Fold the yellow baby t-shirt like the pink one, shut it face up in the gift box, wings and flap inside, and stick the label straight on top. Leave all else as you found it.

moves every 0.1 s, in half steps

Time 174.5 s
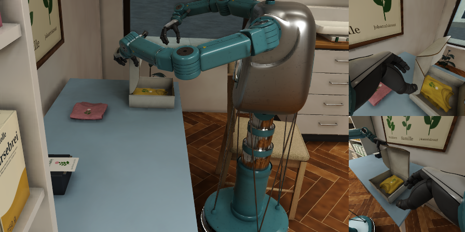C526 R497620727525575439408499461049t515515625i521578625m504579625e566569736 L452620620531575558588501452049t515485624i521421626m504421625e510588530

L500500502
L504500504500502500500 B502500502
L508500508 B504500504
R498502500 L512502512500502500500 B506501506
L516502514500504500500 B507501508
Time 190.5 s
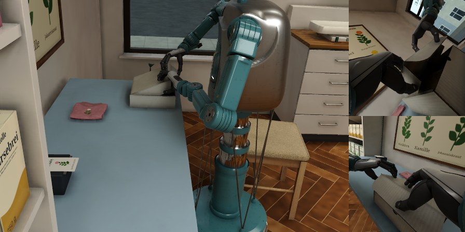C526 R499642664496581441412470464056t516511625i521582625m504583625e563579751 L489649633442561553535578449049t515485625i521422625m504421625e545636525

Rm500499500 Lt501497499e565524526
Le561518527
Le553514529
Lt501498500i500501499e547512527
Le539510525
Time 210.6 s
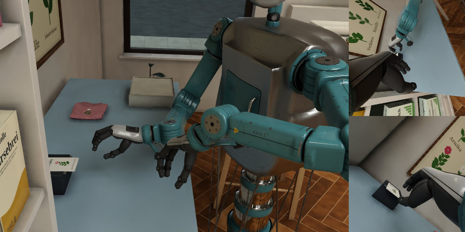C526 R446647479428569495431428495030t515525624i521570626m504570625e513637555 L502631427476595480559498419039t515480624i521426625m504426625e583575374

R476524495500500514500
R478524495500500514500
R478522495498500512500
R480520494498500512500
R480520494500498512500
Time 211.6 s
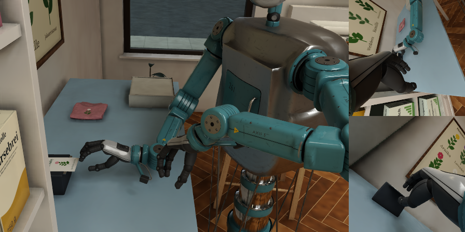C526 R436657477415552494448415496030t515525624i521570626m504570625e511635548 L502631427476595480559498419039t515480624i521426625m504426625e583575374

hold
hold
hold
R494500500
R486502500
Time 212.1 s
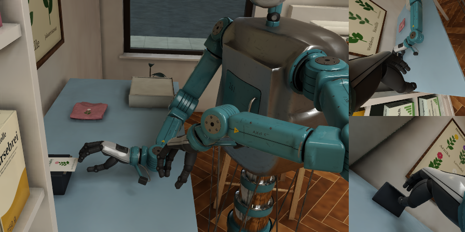C526 R435657476415552493449414497030t515525624i521570626m504570625e511634548 L502631427476595480559498419039t515480624i521426625m504426625e583575374

R482502500
R480502500
R478500499
R478502499
R478502497
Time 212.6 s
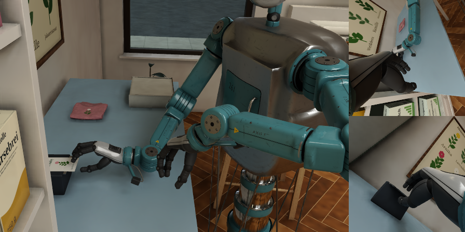C526 R429658476415552494449414497030t515525624i521570626m504570625e508633546 L502631427476595480559498419039t515480624i521426625m504426625e583575374

R480502498
R482502500
R486502500
R492500500
hold
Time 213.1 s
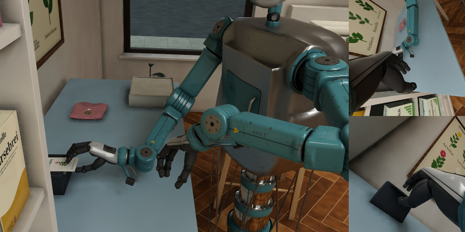C526 R426658476415552493449414497030t515525624i521570626m504570625e507631544 L502631427476595480559498419039t515480624i521426625m504426625e583575374

hold
Ri500499500
Rt500504499i500496499m500499499
Rt500501500i500497500m500498500
Rt500502500i500498500m500499500
Rt500506499i500497499m500498500
Rt500500501i500499500m500499500
Rt500499500m500501500
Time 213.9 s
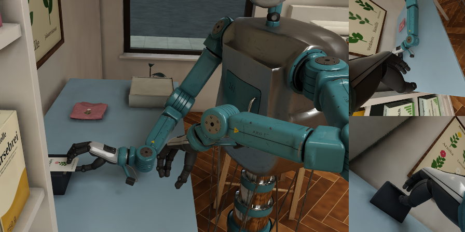C526 R426658476415552493449414497023t515528624i521566625m504568625e507631544 L502631427476595480559498419039t515480624i521426625m504426625e583575374

Rt500502500i500498500m500499500
Rt500501500i500499500
Rm500499500
Rt500505499i500497499m500498500
Rt500501500i500499500m500497500
Rt500503499i500498500m500499500
Rt500498501i500501501m500499501
Ri500501500m500501500
Rt500502500i500499500m500499500
Rt500501500i500498500m500497500
Rt500502500i500499500m500499500
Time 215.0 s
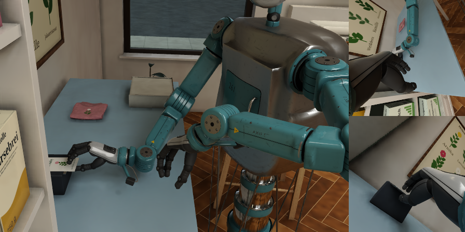C526 R426658476415552493449414497016t515532624i521562625m504564625e507631544 L502631427476595480559498419039t515480624i521426625m504426625e583575374

Rt500507498i500496499m500498499
Rt500499500i499500500m500499500
Rt500503499i500497500m500498500
Rt501506498i500496499m500497499
Rt500499501i501500500m500499500
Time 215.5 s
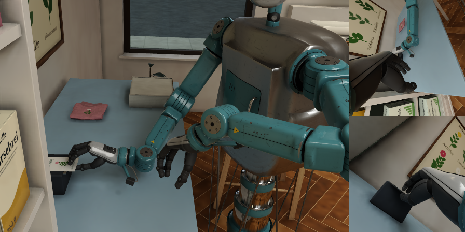C526 R426658476415552493449414497007t516537623i521558624m504561624e507631544 L502631427476595480559498419039t515480624i521426625m504426625e583575374

Rt500500501i500499500m500499500
Rt499496502i500501501
Rt500499500i500501500
Rt500505498i500497499m500498499
Rt499500500i500501500m500500501
Rt500504499i500498500m500499500
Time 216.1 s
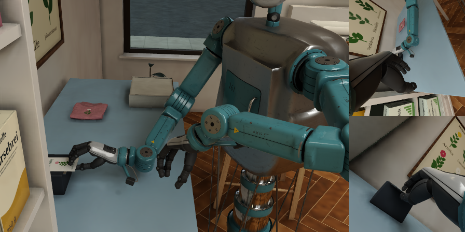C526 R426658476415552493449414497007t515537623i521558624m504560625e507631544 L502631427476595480559498419039t515480624i521426625m504426625e583575374

Rt501507498i500496499m500499499
Rt501511497i499493498m500497499
Rt501509497m500498499
hold
Ri500494498m500498499
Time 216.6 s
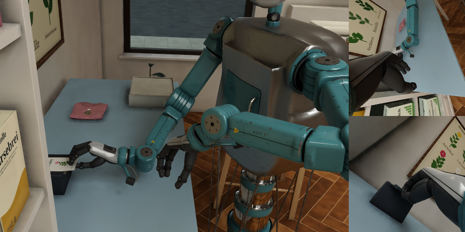C526 R426658476414551493449414497000t515542622i521557624m504558624e507631544 L502631427476595480559498419039t515480624i521426625m504426625e583575374

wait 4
Rm500499500
hold
Ri499494498
hold
hold
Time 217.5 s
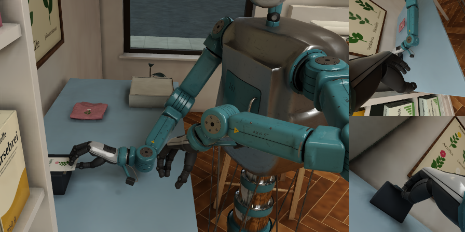C526 R426658476414551493449414497000t516542622i520556624m504557624e507631544 L502631427476595480559498419039t515480624i521426625m504426625e583575374

R498498500
R498494500
R496490500i500494498
R496488500
R496486500
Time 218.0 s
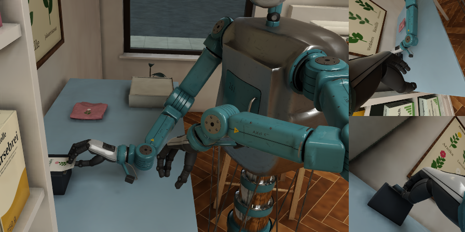C526 R425656476415552493449414497000t516543622i521555624m504557624e506631545 L502631427476595480559498419039t515480624i521426625m504426625e583575374

R496486500m500499500
R498486500t500505499
R498484500
R498486500
R498486500i500494498m500498499e490494506
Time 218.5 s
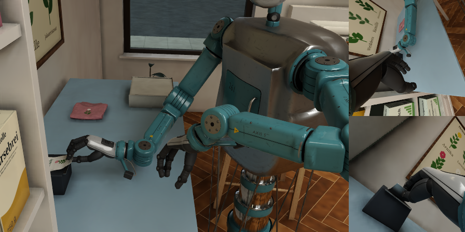C526 R424652476415552493448414497000t515544622i521555624m504557624e506631546 L502631427476595480559498419039t515480624i521426625m504426625e583575374

R498488500t500505498i500493498
R498488500
R498488500
R498490500
Rt501506498
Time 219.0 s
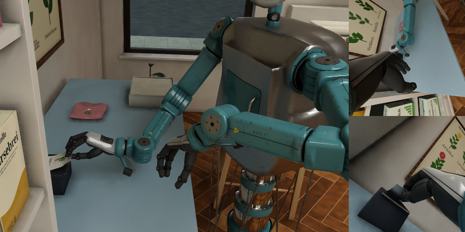C526 R424649476415552494449414497000t515543622i521554625m504556624e504630547 L502631427476595480559498419039t515480624i521426625m504426625e583575374

R500498500
hold
hold
hold
R498496500
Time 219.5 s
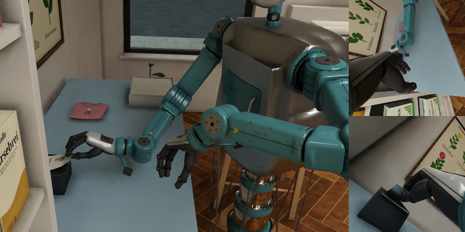C526 R424649476415552493449414497000t515543622i521554625m504556624e504630547 L502631427476595480559498419039t515480624i521426625m504426625e583575374

R496490500
R494486500
R494484500
R494482500
R492482500
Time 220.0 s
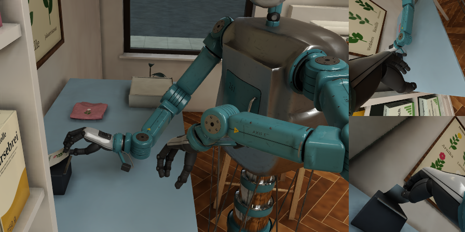C526 R422645476415552493448414497000t515543622i521554625m504556624e503629547 L502631427476595480559498419039t515480624i521426625m504426625e583575374

R490482500
R490480500
R492478500
R492476500
R496476500
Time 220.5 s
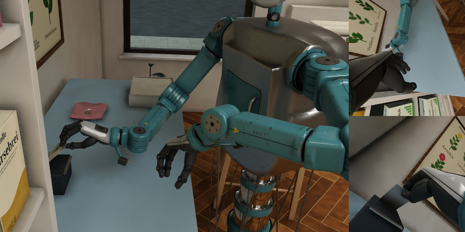C526 R420639476415552494448414497000t515543622i521554625m504556624e501628548 L502631427476595480559498419039t515480624i521426625m504426625e583575374

R498476498
R500476500
R500476500
R502478500
R506480500
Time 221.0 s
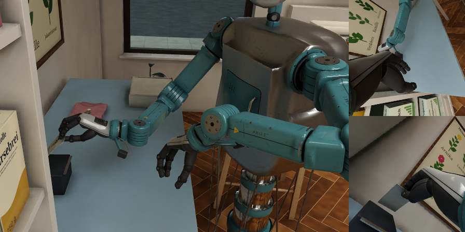C526 R420633476415552493449414497000t515543622i521554625m504556624e500628549 L502631427476595480559498419039t515480624i521426625m504426625e583575374

R510482500
R512484500
R514486502
R514488502
R514488500
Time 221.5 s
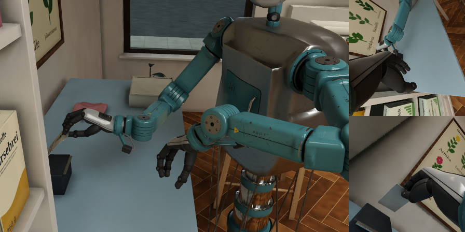C526 R424629476415552493448414497000t515543622i521554625m504556624e501628550 L502631427476595480559498419039t515480624i521426625m504426625e583575374

R512490500
hold
hold
hold
R506500502500494500500 L488500506
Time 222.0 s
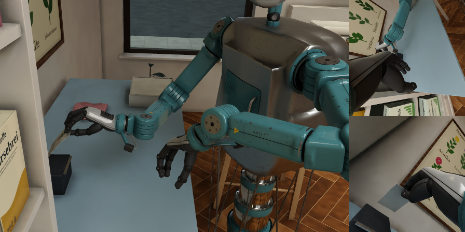C526 R425628476415552493449414497000t515543622i521554625m504556624e501629550 L502631427476595480559498419039t515480624i521426625m504426625e583575374

R514502504500486500500 L474500513500498500500
R520504506500482500500 L464502519500496500500
R522502509500480500500e495500548 L460502521500496500500
R524500509500476500500 L453500523500496500500
R526502509500474500500 L449500525500494500500
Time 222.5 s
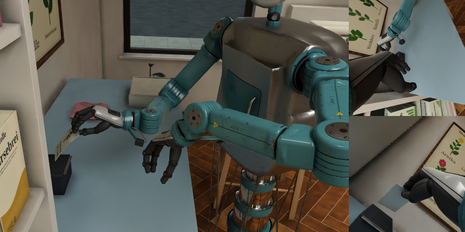C526 R431629477417552478450414487000t515543622i521554625m504556624e501629561 L491631432477595480562498421039t515480624i521426625m504426625e572576376

R528504509500474500500 L445500527500494500500
R528502511500472500500 L445502527500494500500
R528502511500470500500 L443502527
R528502511500470500500 L441502529500496502500
R530502511500472500500 L441502529500494500500
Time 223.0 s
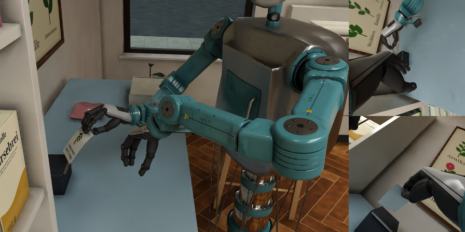C526 R438629479426552458455414474000t515543622i521554625m504556624e501627576 L477632440478595479565498424039t515480624i521426625m504426625e557578383

R530504511500472500500e495480552 L443502527500494500500
R528504509500472500500e493478548 L447500527500494502500
R524502509500472500500e497480542 L449500527500494502500
R522502509498476500500e501482536 L451500523
R522502509498478500500e501484530 L456500521500496500500
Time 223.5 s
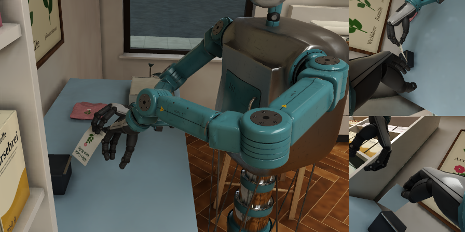C526 R446630481438551441462414465000t515543622i521554625m504556624e500622588 L463632446479595478569498427039t515480624i521426625m504426625e544579391

R520500504500480500500e501488524 L462500519
R514500504500484500500e502492518 L470500515
R508500502500490500500 L482500508500498502500
hold
hold
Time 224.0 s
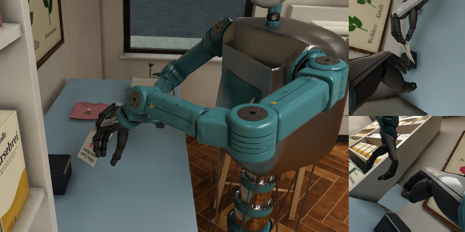C526 R449630481444552435466414461000t515543622i521554625m504556624e501620592 L458632449479595477570498429039t515480624i521426625m504426625e539580396

hold
hold
B500498497
B499492489
B497484478
L500500506 B496475467
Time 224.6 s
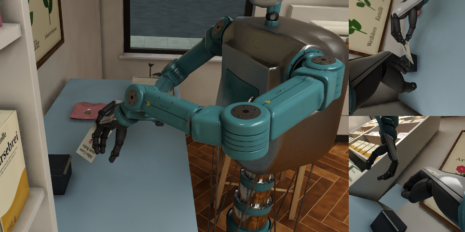C526 R447630488442552437465414462000t515543622i521554625m504556624e503620598 L455632456478595478568498426039t515480624i521426625m504426625e534580401

B494468456
B492461446
B491456438
B490451432
B489448428
